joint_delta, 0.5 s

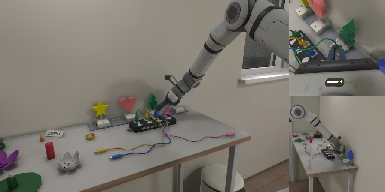R joints 2 53 82 -110 -42 66, 774 111 49, 39 61 -69, 85 -53 2, 11. Torso joints 454. Camera -40 432 339, 93 -28 -25, -29 -96 -2

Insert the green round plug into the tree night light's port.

R499516492494507502489 T499
